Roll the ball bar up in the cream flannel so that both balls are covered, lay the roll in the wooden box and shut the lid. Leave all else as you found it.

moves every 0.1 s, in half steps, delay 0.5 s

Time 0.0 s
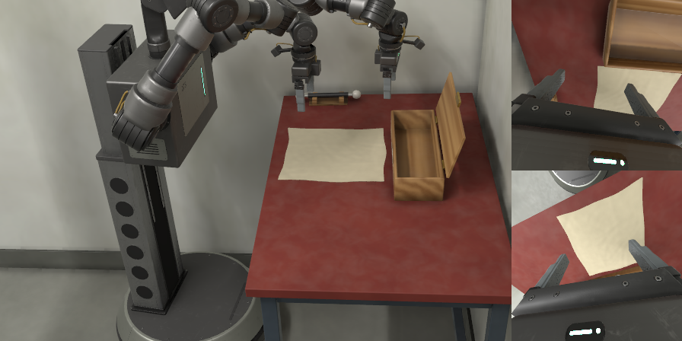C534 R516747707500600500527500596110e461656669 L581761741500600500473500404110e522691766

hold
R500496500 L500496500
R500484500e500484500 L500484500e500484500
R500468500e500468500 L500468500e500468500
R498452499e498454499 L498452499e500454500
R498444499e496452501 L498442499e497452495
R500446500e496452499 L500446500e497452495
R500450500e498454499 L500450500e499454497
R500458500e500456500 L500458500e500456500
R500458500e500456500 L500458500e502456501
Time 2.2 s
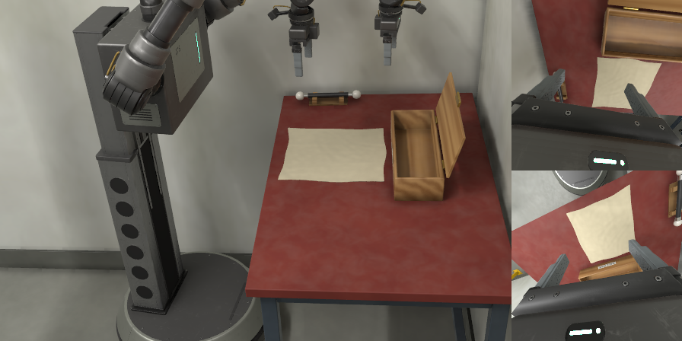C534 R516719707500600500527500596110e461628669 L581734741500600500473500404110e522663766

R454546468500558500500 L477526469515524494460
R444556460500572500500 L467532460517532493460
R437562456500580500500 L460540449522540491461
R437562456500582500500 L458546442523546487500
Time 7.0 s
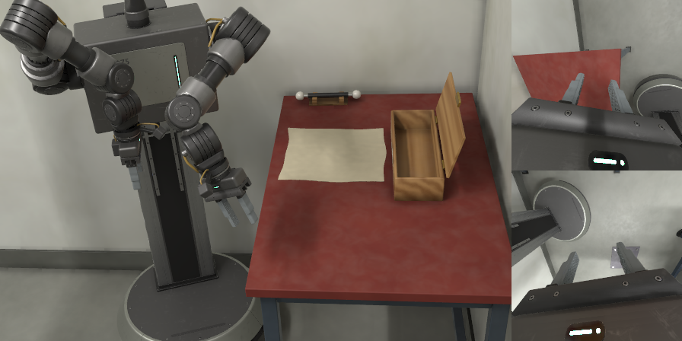C534 R400758637500600500509500400070e364640622 L472754579537591481419541541046e480662636

L500504494 B535500500
B545500500
B553500500
R501500498 B561500500
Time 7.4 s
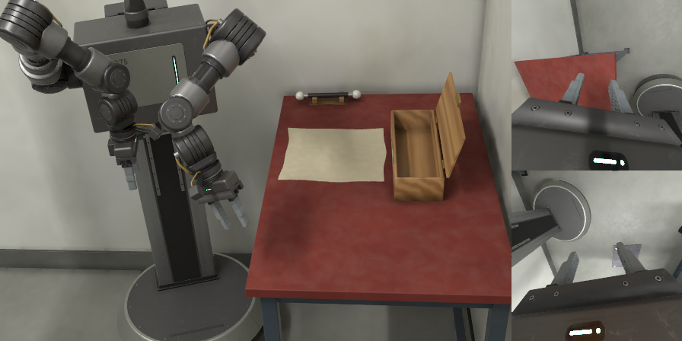C534 R399758637500600499506499400070e361640623 L469754577536591480420541543046e477662633

B565500500
B569500500
B571500500
B570500500
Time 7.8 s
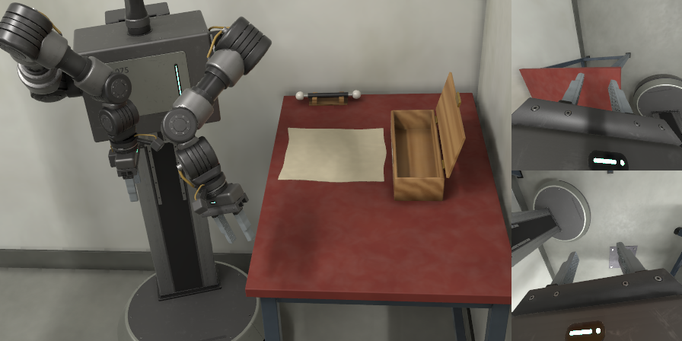C534 R402758621500600499506499400070e364640611 L472754561536591480419541543046e480662620

B566500500
B562500500
B557500500
B548500500
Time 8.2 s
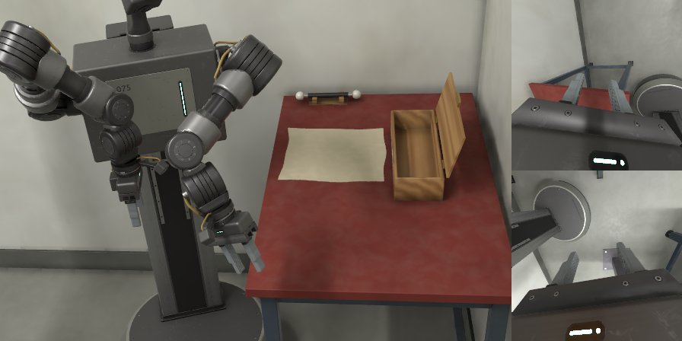C534 R408758594500600499506499400070e369640585 L478754535536591480419541543046e485662594

B538500500
B529500500
B517500500
B507500501
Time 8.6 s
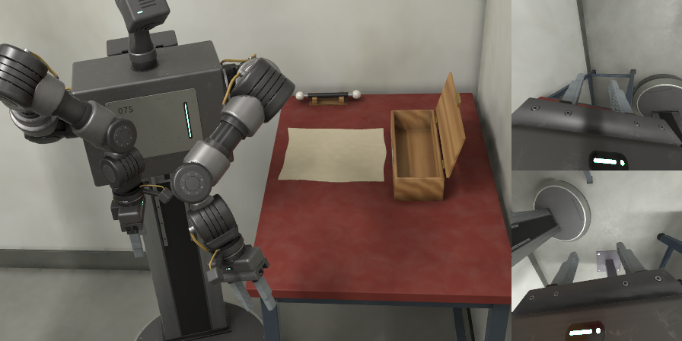C534 R413758567500600500506500400070e374640557 L483755508536591481419541543046e491662567

B500500504
B499500509
B500500515
B500500521
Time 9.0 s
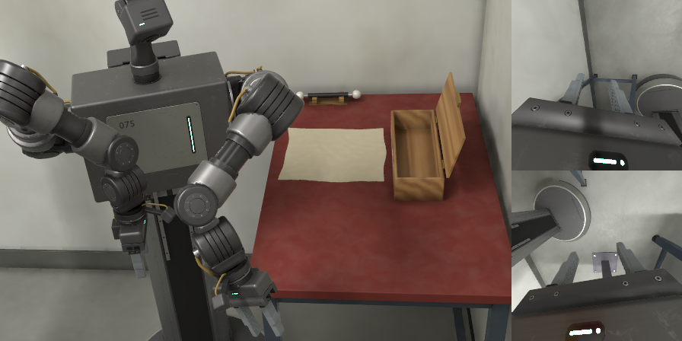C534 R416758552500600500506500400070e378640541 L486755493536591481419541543046e494662550

B500500527
B500500533
L503498503 B500500539
R501498503 B500500543
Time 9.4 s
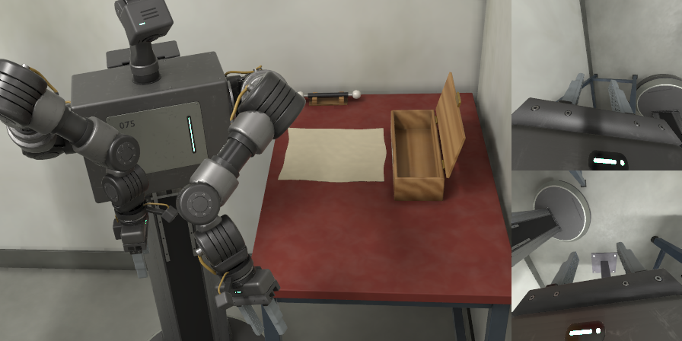C534 R417758553500600500508500400070e379640539 L488754494537591481419541541046e495662549

R502500501 B500500549
B500500554
B500500558
L501500503500498500500 B500500562
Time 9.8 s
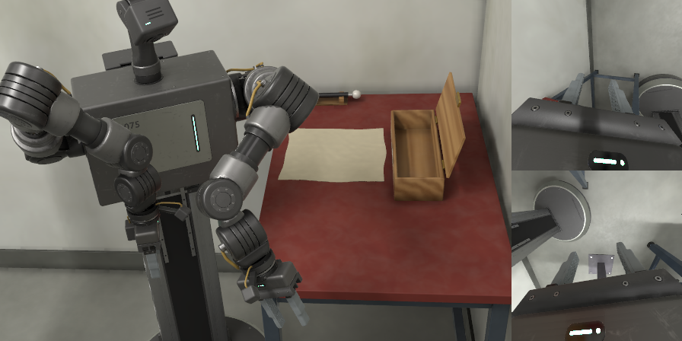C534 R424758552500600500516500401070e386640536 L500755500538591484416541535046e502662555

B500500567
B500500571
B500500574
B500500577
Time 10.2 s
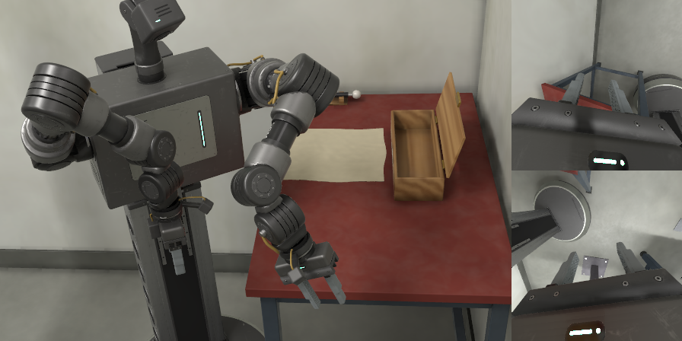C534 R437758554500600500530500405070e401640532 L519755513540591490412541522046e513662567

R501500503 L499498502 B500500580
L499498502 B500500584
B500500585
B500500586
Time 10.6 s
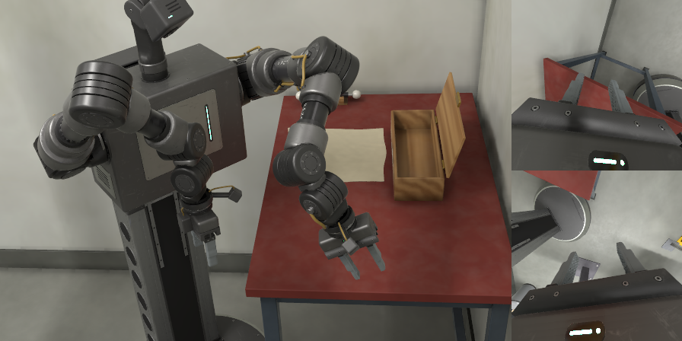C534 R453758559500600500548500412070e421640531 L542755535541591498409541504046e524662586

B500500590
R500498500 B500500589
B500500592
B500500591
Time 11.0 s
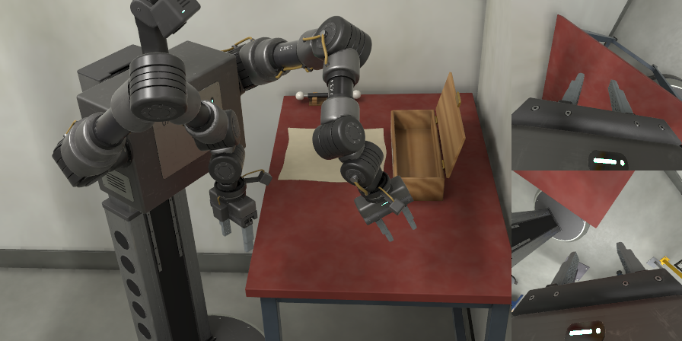C534 R471758569500600500567500426070e446640534 L563754566540591508410541483046e534662611

B500500591
B500500590
B500500590
B500500589
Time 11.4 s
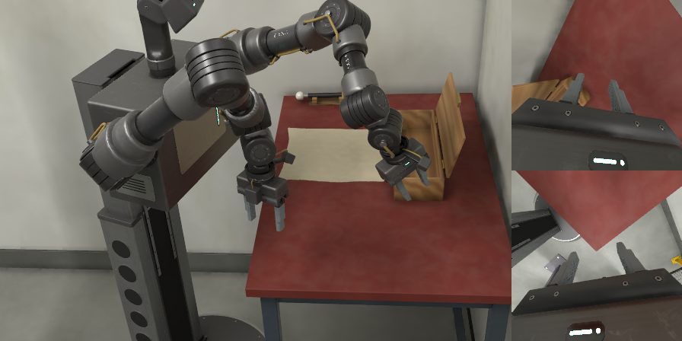C534 R487758584500600500584500445070e471640544 L577755604537591517418541461046e537662641

B500500586
B500500584
B500500583
R498500499 B500500578
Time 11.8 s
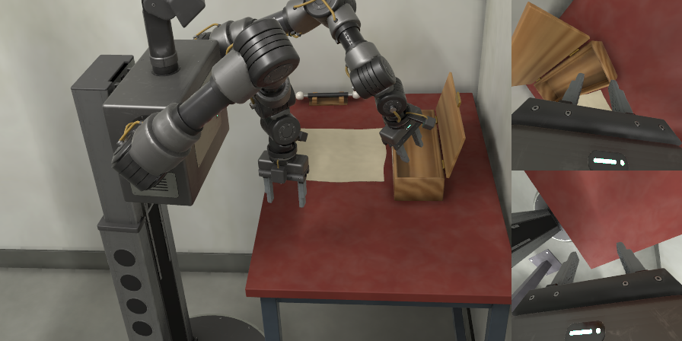C534 R499758603500600500595500469070e494640561 L580755646531591526431541441046e533662671

B500500576
B500500572
B500500569
B500500564
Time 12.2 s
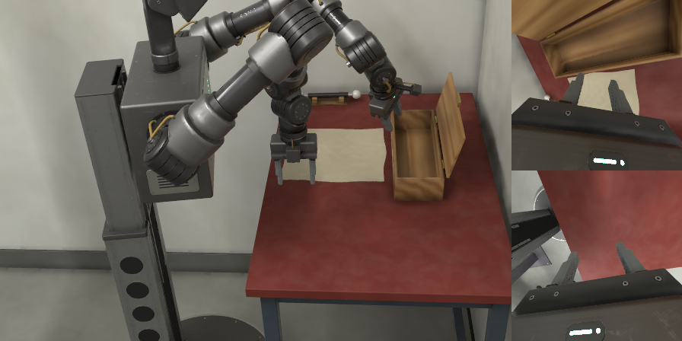C534 R505758624500600500600500493070e511640582 L573755686524591533447541425046e521662698

B500500560
B500500556
B500500552
L501500498 B500500547
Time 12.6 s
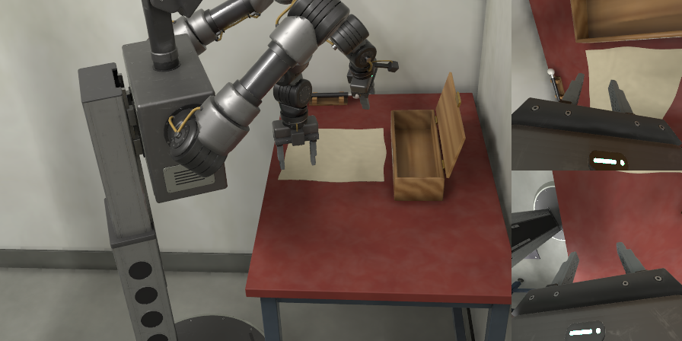C534 R506758643500600500599500515070e521640603 L560755718516591538465541416046e505662719

L501500498 B500500540
R501500498 B500500535
B500500530
L501498498 B500500524
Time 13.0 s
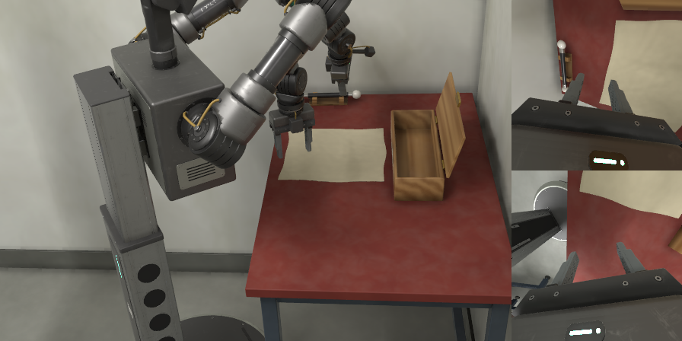C534 R504758657500600500595500531070e526640622 L544754740510591540480541411046e490662733

B500500518
R501500498 L501500496500502500500 B500500512
B500500506
hold
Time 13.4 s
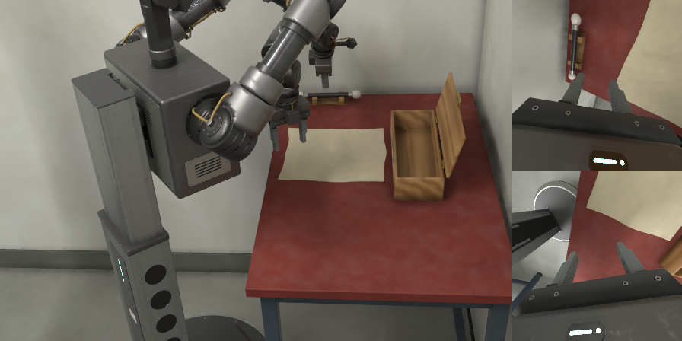C534 R501758667500600500591500542070e527640635 L532755754505591541490541409046e478662740

hold
L505514516
L513530536
L525554565500502500500e511562529
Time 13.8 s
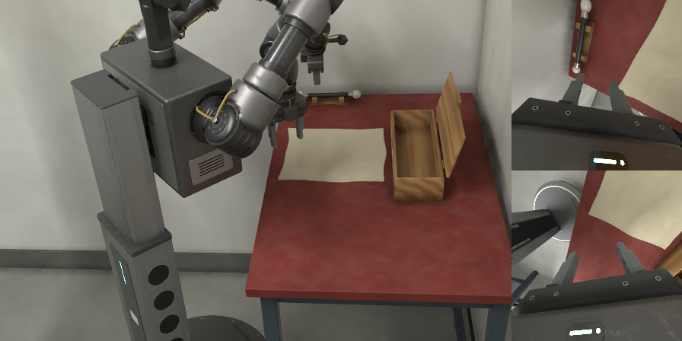C534 R500758670500600500589500546070e527640641 L526755759503591541493541409046e472662744

L534570583e513586536
L534580594500504500500e516602535
L535576590e516604522
L527560570
